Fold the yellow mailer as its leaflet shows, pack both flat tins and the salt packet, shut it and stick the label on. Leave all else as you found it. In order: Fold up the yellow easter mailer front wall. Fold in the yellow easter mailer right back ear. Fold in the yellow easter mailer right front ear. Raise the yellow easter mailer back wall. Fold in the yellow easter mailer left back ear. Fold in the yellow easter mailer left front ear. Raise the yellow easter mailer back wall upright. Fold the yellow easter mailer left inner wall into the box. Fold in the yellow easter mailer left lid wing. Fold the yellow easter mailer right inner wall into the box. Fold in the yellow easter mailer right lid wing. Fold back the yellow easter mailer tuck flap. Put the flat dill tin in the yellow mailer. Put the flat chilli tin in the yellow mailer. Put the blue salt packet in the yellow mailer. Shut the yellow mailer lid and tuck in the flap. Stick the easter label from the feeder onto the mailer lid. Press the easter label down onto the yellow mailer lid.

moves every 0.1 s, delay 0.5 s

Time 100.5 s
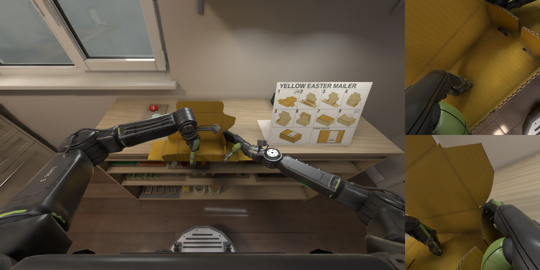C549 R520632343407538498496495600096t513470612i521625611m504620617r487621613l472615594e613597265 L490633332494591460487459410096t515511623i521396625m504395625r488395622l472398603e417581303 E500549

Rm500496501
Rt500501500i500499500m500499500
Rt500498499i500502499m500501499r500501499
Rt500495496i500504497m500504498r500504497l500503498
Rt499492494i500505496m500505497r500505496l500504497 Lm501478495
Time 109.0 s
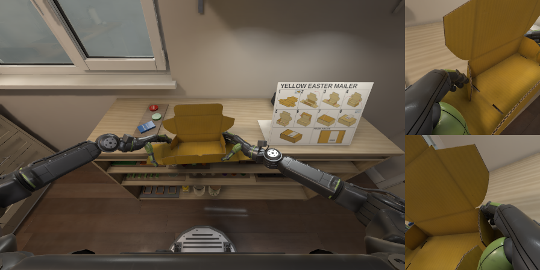C549 R521633342407537497495495600096t517479617i523619616m505615622r487618614l472609599e613598264 L458633335561577483473500404096t515520618i520387620m504385621r488385617l472389597e376580261 E500549

Li504499500
hold
Lt501494504i502505504m500509505r500508505l500512507
Ri500497501r500499500 L501499502501503500500t500489506i501510506m500512505r500512505l500514509
L501499504501504500500t500488505i500512505m500512503r500512504
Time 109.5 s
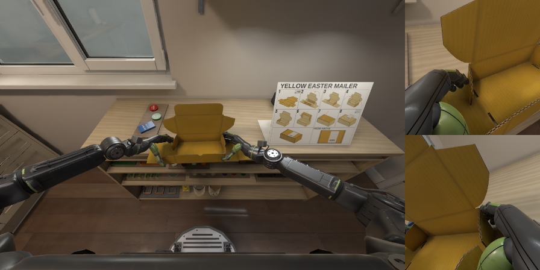C549 R521633342407537498496495600096t517479617i523620616m505615622r487619614l473607600e613598263 L461633335564576489483500401096t515520618i520388620m504385621r488385617l472389597e376579262 E500549

L501499504500505500500t500486503i501515503m500512501r500512501
L501500503500506501500i501513502m500512500r500512500l500504502
L501501503500506501500t500506498i502508501m500513500r500511500l500508503
L502500502500505500500i502515501m500512500r500512500l500509503
L503500502500504500500i502516501m500512500r500512500l500509502
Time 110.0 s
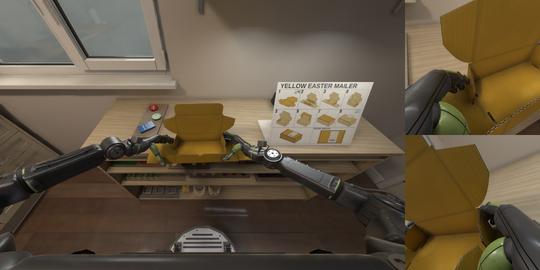C549 R521633342407537498496495600096t517479617i523619616m505615622r487618614l473607600e613598263 L461633336563576488482500402096t515514622i520391623m504394625r488394621l472400604e376579263 E500549

L505500502i502516501m500512500r500512500l500514501
Ri500499501m499490502r500501500 L505500502500503500500i502514501m500512500r500512500l500512500
L505499502i501513500m500505500r500505500l500505500
L506499501i501512500m500505500r500505500l500503500
L506499501500500500500t500496501i501499500m499500500r500501500l501500500
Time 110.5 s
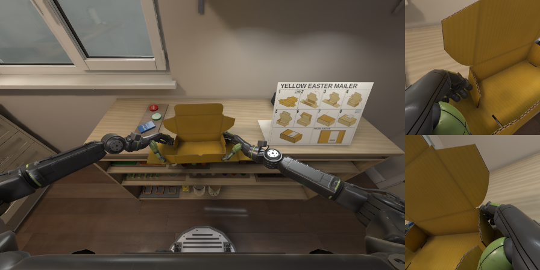C549 R521633342407537498495495600096t517479617i523619616m505615622r487618614l473607600e613598263 L460633338562577484475501403089t515513622i519404625m504413625r488412622l472411609e377580265 E500549

L506499502500498500500t501491503i501498501m500501500l500501500
L506499502500497500500t501491503i501499500m500502500r500501500l500501500
L506499502500497500500t501491503r500502500l500502500
L506500501500496500500t500489503i501505500m500507500r500506500l500506500
L506500500500493500500t500490503r500506500
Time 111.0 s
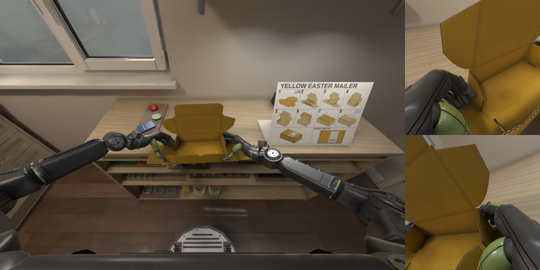C549 R521633342407537497495495600096t517479617i523620616m505615622r487619614l473607600e614598263 L461633339562577483473501404077t515515622i520421625m504424625r488424622l472422609e378581266 E500549

L506500499500491500500t500490502i501504500m500505499
L506500498500490500500t501491501i501504499m500503499r500503500l500502500
L507500497500489500500t501492501i501504499m500503499
L510499497500487500500t502493501
L513499498500488499500t502498500r500501500l500502500e507516499
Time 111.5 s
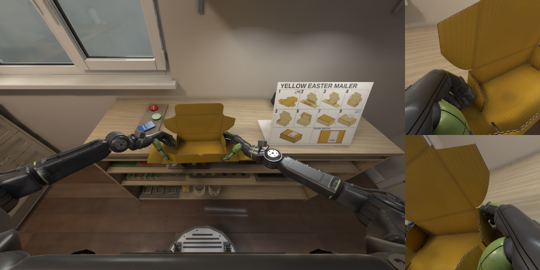C549 R521633343407537498496495600096t517479617i522620616m505615622r487619614l473607600e613598263 L463633341563577488480501402062t515504625i520424625m504430625r488428622l472427609e378581266 E500549

L517498500t502503499i501499500m500500501
L519498501500500499500t502503499i501499501m500494501r500494500l500494500
L520499501500503500500t504500500i501499501
L520500501500504500500t506496501i500501501m500496500
L519500500500503499500t509493502i500502500
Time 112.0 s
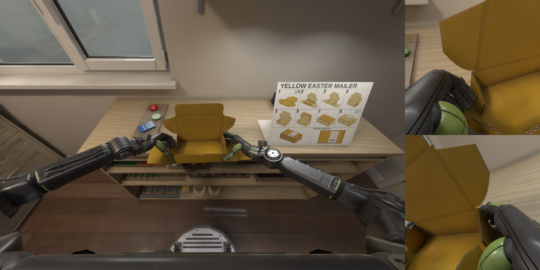C549 R521633343407538498496495600096t517479617i522620615m505615622r487619614l473607600e614598263 L465633340563577501501500400047t513494627i520429624m504435624r488433622l472430609e380586264 E500549

L517501500501502499500t511491502m500501499
Rt501501501i500497501m499491502r500499500l499502499 L511500501t510491501i500501499
Rm499490502l499501500 Lt505494500i500501499m501501499
L502499500t503495500i500503500
Rt499502500r500501500l499498501 Lt502495500i500504500
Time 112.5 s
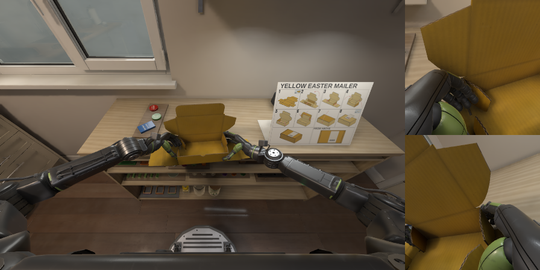C549 R522633343407538498496494600096t514479617i522621615m505616621r487619614l473607600e614598263 L473633341564577499499500400054t503499624i521431625m504430625r488427622l472425610e383589269 E500549

L501499500500500500500t502488498m500501500
Lt502484496
Lt501492497i500499500m500499500
Lt500502500i500496501m500498501
Lt500510501i500494501m500497501
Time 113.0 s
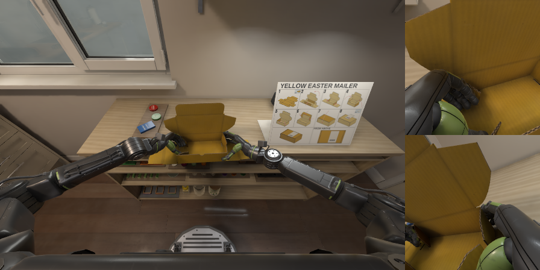C549 R521633343407538499497494600096t516479617i522621615m505616621r487618614l473608599e613598263 L476633340564577499498501400038t514486626i520434624m504432624r488427622l472424609e384590269 E500549

Lt500512501i500494501m500497501
Lt500510501m500497501
L500496500t500508500i501497500
L500488500i501497500
L500479500t500505500
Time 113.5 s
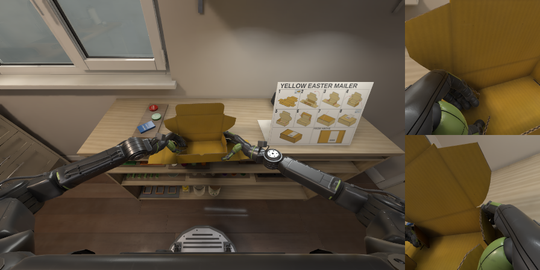C549 R521633343407538499497494600096t517480617i522621614m505616621r487619614l473607600e613598263 L476633340564577499498501400026t515474623i520435624m504432624r488427622l472424609e384591269 E500549

Rt497501501i500497502m499489503r500499501l500499501 L500476499t501501500i500499500
L499474496t501495500i500502500m500500499
L494469488t501490499i499506499m501501499
Rr500498501 L490468484t501489499i500506499m501502499
L493480488t500504501i500496501m500497501
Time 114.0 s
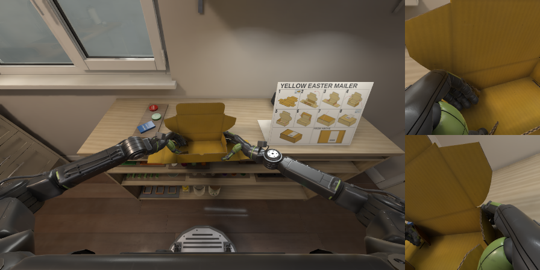C549 R521633343407537499497494600096t517480617i522621614m505616621r487619614l473607600e613598263 L476630341564577499498500400040t515485624i521430625m504429625r488427622l472424609e384589270 E500549

Lt499502501
hold
Lm500499500
hold
R500499499500500500500 Lt500499500
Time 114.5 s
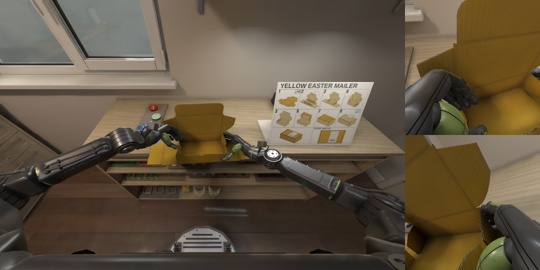C549 R521633342407537499496494600096t516478617i522620615m505615621r487618615l473607600e613598263 L474616337564577499498501400031t516478623i521434624m504430624r488427622l472424609e380583268 E500549

hold
Rm499491502r500499500l499502498
hold
hold
R500501498t499504501i500496501m499488502
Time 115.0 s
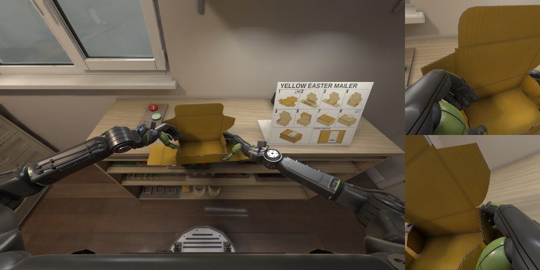C549 R521633342407537498496494600096t516478617i522620615m505615622r488617616l473607601e613598263 L474615336564577499498501400037t515480624i521427626m504427625r488427622l472424609e379582268 E500549

R500501497499499500500t499511503i500492503m499485502r500498501
Rt499515505i500490504m499484503r500496502
R500501498t498515505i500489505m499481504l499498502
Rt498516505r500495502l499497503
Ri500491505r500495502
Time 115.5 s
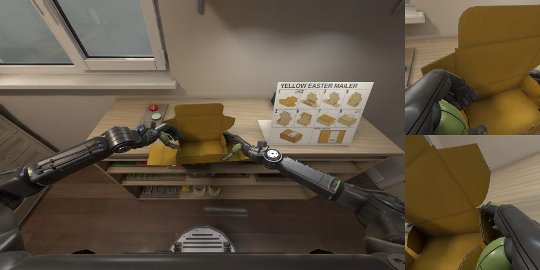C549 R521633342407537499496494600096t516478617i521620615m505615622r488616615l472608599e613598263 L474615336564577499498500400037t515479624i521427626m504427625r488427622l472424609e379582267 E500549

Ri500492504m499481503l500497502 L498499499t500501500
L493498497505505502500
Rr501495502 L487496495510511503500
R499502498498500499500 L485496494512514504500
Rt497517505i500492503r501494503l499500500 L484496494512514504500
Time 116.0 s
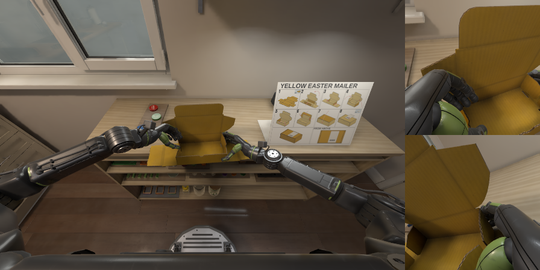C549 R521633342407537498496494600096t516479618i521617616m505614622r488615617l472607600e613598263 L474615336564577499498500400037t515479624i521427626m504427625r488427622l472424609e379582268 E500549

R500502498499501500500 L484496494512513504500
Ri499493503r500492503 L484496494512513504500
R500502499499502500500m498481503r500491503l499499501 L485496494512514504500
L485496494512514503500
R500502499498502500500 L484497494513513503500
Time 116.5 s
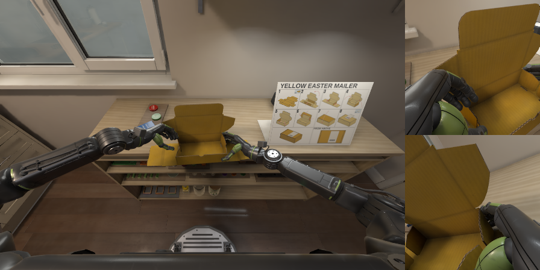C549 R521633342407538499496494600096t516479618i522617617m505614622r488614617l473605601e613598263 L467614334560580500479516403038t515480624i521427626m504427625r488427622l472424609e374576262 E500549

R500502499498502500500 L484497494513513504500
R501502499499502500500t497516505i500494503m498480503r500490504l499499501 L485496494512514504500
R501503499499502500500 L485496494512514504500
R501502499498502500500 L485496494513514504500
R501502499498502500500r501488504 L485496493513513504500
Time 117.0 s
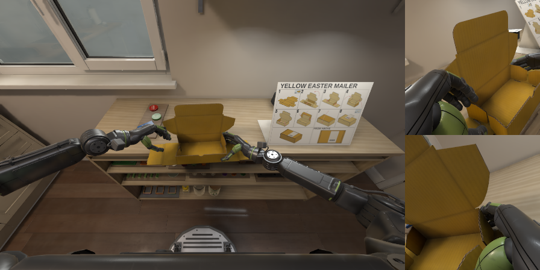C549 R521633342407537501498494600096t516479618i521617617m505614623r488614618l473605602e613598263 L458612332555583505456534417038t515480624i521427626m504427625r488427622l472424609e370569255 E500549

R501503499498502500500 L486499492513511502500
L488502491512508500500
L493502493508504500500
Ri500495502r500487504l499498501
hold
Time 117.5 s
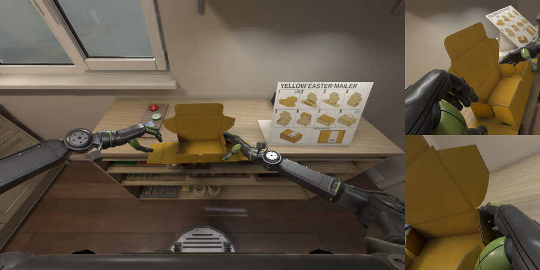C549 R520633343407537503501494600096t516478618i521617617m504613623r488613618l473605602e614598263 L450611329551585512435547440038t515480624i521427626m504427625r488427622l472424609e369569249 E500549

L501499500
R501499499500500500500
hold
hold
hold
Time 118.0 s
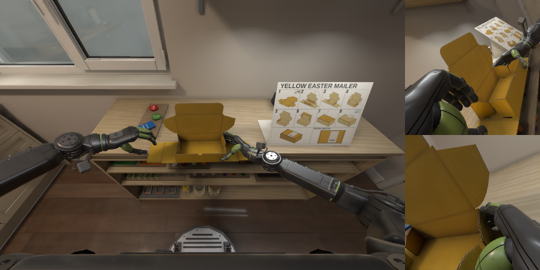C549 R520633343407537504502494600096t516478618i521617617m505613623r488613619l473604602e614598263 L446612327552584518431553451038t515480624i521427626m504427625r488427622l472424609e368568245 E500549

R501499499500500500500t495517505m500480503r502488504l500499500
hold
R500499499
Rt494517504r502487504
Rt495517505i501496502m499485502r502490503l499504498
Rt498508503i500498501m500491502r501494502l500502499 L500501496501499498500
Rt500499500i500499500m500499500r500499500l500499500 L499505493504498496500
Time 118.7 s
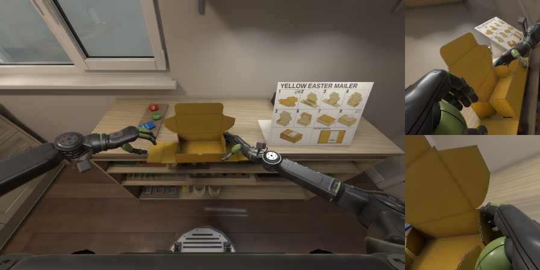C549 R520632343407538504501493600096t517478618i521617617m504613623r487613619l473602603e614598262 L446612327552584518431553450038t515480624i521427626m504427625r488427622l472424609e368568245 E500549

Rt500497499i500502499m500502499r500502499l501500500 L498508491506497496500
Rt500496497i500504497m500504497r500504497l500503498 L497508491506496496500e500506487
Rt503494495i500507494m500508493r500509494l500511493 L498508491506497495500e501515483
Rt500495495i500508493m500506492r501507494l499510493 L498509490506497495500e504524479
Rt497497497i500506496m500506493l499510492 L496509489506496495500e506527474
Rt495499498i501501500m500501498l499506495 L494509489506495495500e508526473
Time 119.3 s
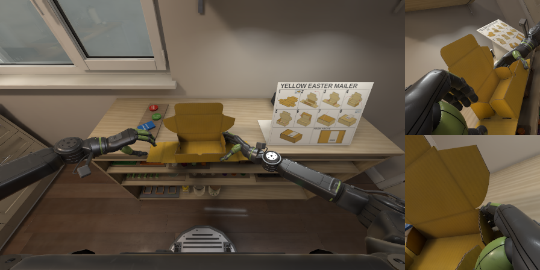C549 R520632342407538504501493600096t517476617i521618616m504615623r487615618l473603602e614598262 L445614325555580523435558451038t515480624i521427626m504427625r488427622l472424609e367568242 E500549

Rt497498498i500497503 L494510489507495495500e510527472
Rt500499499i500498501m501500500r500499501l500501499 L493514486509494493500e519539463
Rt501505503i500497501m500499500r500497502l500498501 L491518482512492491500e532551454
L490520480513491490500e543553452
Ri500498501l500499501 L492518481512492492500e545545461
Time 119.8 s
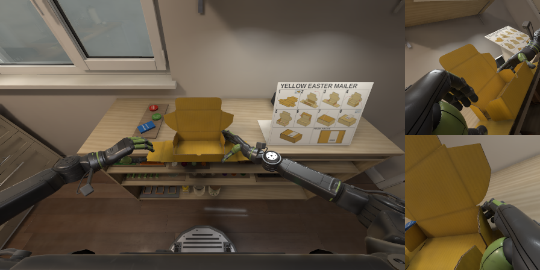C549 R520633343407537504501493600096t516469612i521628609m504624614r488623612l472617592e614598263 L444618321560572536445569454038t515480624i521427626m504427625r488427622l472424609e370580230 E500549

Rt500502501 L496511488507496495500e529526479
Rt500501501
Rr500502498l500502498
hold
Rt500501501
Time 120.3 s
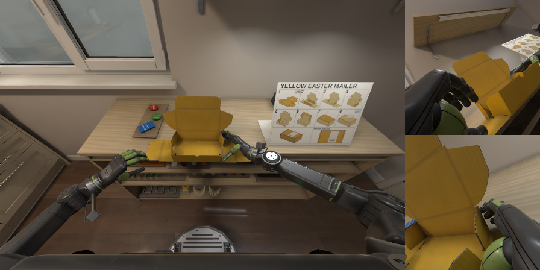C549 R520632343407537504501493600096t515472613i521624611m504622614r488620613l472616592e614598263 L439627313563553558462585463038t515480624i521427626m504427625r488427622l472424609e387603208 E500549

Rt500502502i500499501m500499501
Rt500503502i500498501m500498501
Rt500504502i500497502m500498501 Lt500498500i500502500m500502500r500502500l500502500
R502501499499501500500t500501500i500499501m500500499r500502499l500501499 L501497504495501503500t500496500i500503500m500501500l500503500
R504503499498501500500t500494496i500504498m500505497r500505496l499504496 L501493511489503507500t500499500i500502500l500501500e478481517
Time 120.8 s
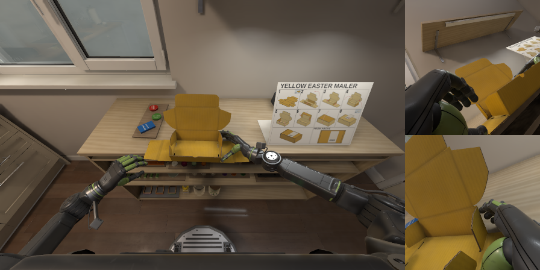C549 R520632343407537504501493600096t515474614i521624611m504622615r488622612l471618591e614598263 L439628312563551559464586465038t515480624i521427626m504427625r488427622l472424609e389605206 E500549

R505503500t500489492i500507495m500509494r500508494l498506493 L501490516486504510500t500495499i500503499m500501500l501501500e471473526
R504501500t500488491i500507495m500509494r500507494 L502489517485504510500t500499500i500500499e469467532
R502500499 L503489516485504510500i500499500e470462537
R502499499501500499500t500496496i500502498l499502497 L503490516485505510500e473459540
R501500498 L503491515486504509500
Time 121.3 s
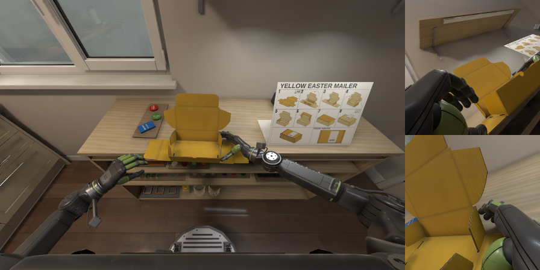C549 R521633343407538504502495600096t515476616i521623612m504622614r488624610l471620589e614597263 L439627314562558553459581459033t515477624i521430626m504428625r488429622l472426609e385601210 E500549

R501500498501500499500 L502492514487503509500i500501500
R501500497501500499500 L502494512488499509500i500501500e492473528
R501500497501500499500 L504498510488493508500e496482520
R501500497501499499500 L508500508489489507500
R501500498502499499500 L509500508491488506500
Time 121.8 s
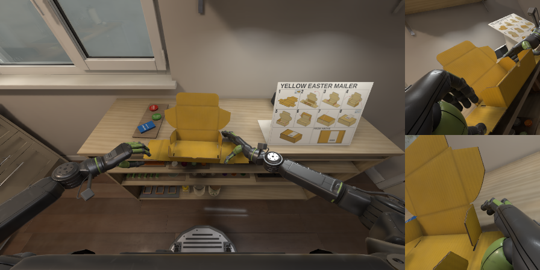C549 R522634342408538504502494600096t515464606i521630607m504630608r488631605l470623586e615597262 L440623322552580529442559444032t515476624i521429625m504429625r488429622l473427609e370581230 E500549

R501500498 L509500508492488506500
L509502509491488506500
R501499499500500499500 L508502511490487507500
L508502512489486508500
L508502512490485508500
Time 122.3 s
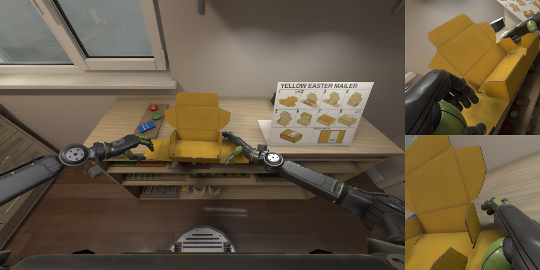C549 R523634341409540504501492600096t515464606i521630607m504631608r488631605l470623586e615598261 L442623328537591516442536427032t515476624i521430625m504429625r488429622l473427609e368572242 E500549

L509502511490486508500e515519527
L509502510490486508500
L509502511490486508500
L508503510489487507500
L508502510489487507500
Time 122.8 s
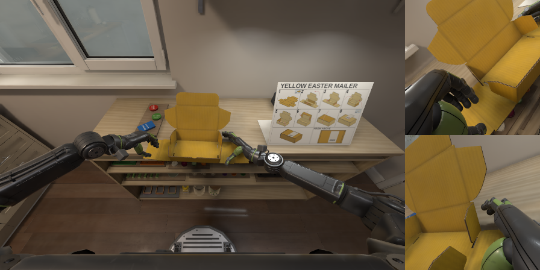C549 R523635341409541504501492600096t515464606i521630607m504631608r488631605l470623586e615597261 L446625333522597505459514410032t515476624i521430625m504429625r488429622l473427609e373582252 E500549

L509503510490487508500
L508505511491488507500
L507509512492490506500
L504515512495494504500
L501520511
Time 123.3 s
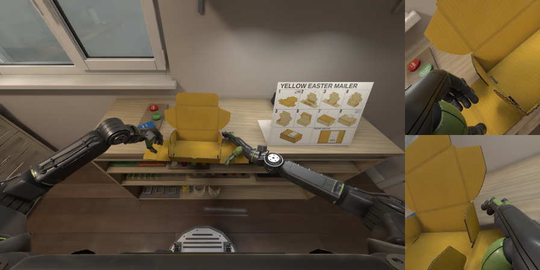C549 R523635341409541504501492600096t515464606i521630607m504631608r488631605l470623586e615597261 L450627338509599489482491402032t515476624i521430625m504429625r488429622l473427609e384590269 E500549

L499518506
L499513501
L500510499
L501510499
L500510498
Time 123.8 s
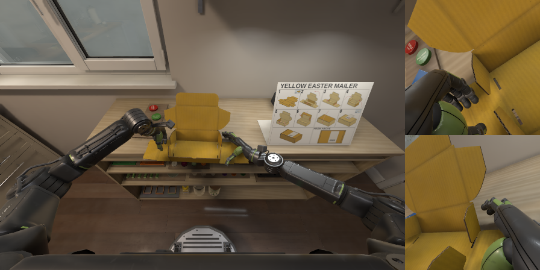C549 R523635341409541504501492600096t515464606i521630607m504631608r488631605l470623586e615597260 L452634345502598478498478402032t515476624i521430625m504429625r488429622l473427609e394593279 E500549

Li500496501
hold
Li500494502m500496502
Li501493502m500495502
Li501492502
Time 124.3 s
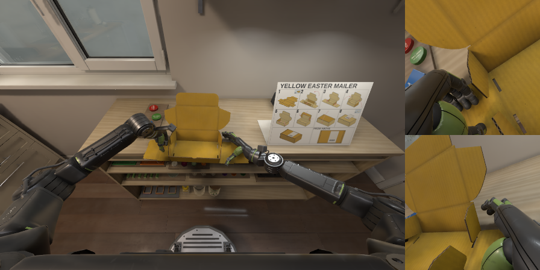C549 R523635341409541504501492600096t515464606i521630607m504631608r488631605l470623586e615597261 L452638347503598480498481402029t515476624i521433624m504432624r488429622l473427609e395595279 E500549

Li501491502m500494503
R500498499 Li501490502m500493503
Li501489503
R500499499 Lm500492503
Li501488502
Li501488502m500492503
R500499504499497499500 L500510497i501487502
R502496511498491497500 L500511497m500492503
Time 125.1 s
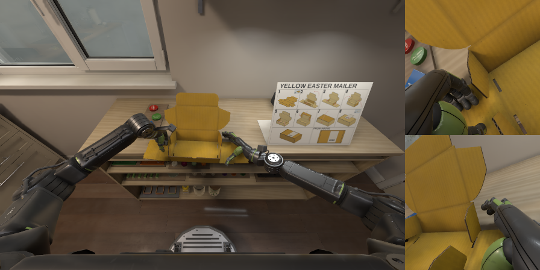C549 R523634341409541504501492600096t515464606i521630607m504631608r488631605l470623586e615597261 L452638347503598481498481402029t515476624i521433624m504432624r488429622l473427609e395595279 E500549

R499494514497488495500 L500512497i501487502
R489497510498490497500 L500513498i501486502m499491503
R482500501500494501500
R484501489500499505500 Li501484502
R492500486500502506500 Li501483502m500490503
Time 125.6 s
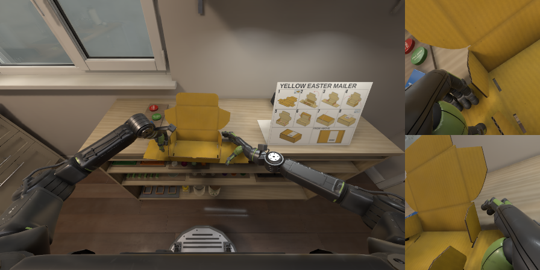C549 R523634343410543498495493600096t515464606i521630607m504631608r488631605l470623586e614595265 L452637347503598481498481402030t515476624i521432625m504431625r488429622l473427609e395595280 E500549

R497500491500502504500i501499501 Lm500489503
Li501482502
Lm500489503
Ri501498502 Li502481501
R499500501 Lm500488503
